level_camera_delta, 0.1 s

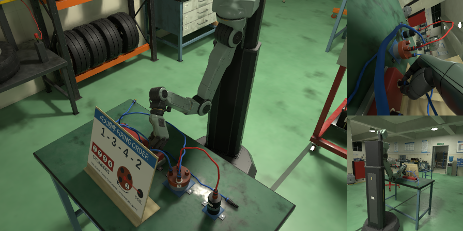R -113 1026 977, -48 83 -29, 51 -1 -86, 2, tips 17 41 147, 21 72 149, 8 54 76, -14 51 68. Base. Camera 1920, -1 64 77, 100 1 0

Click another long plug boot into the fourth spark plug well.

R499495500501500500498t506526490i505473489m500499501r500500500 B500500500
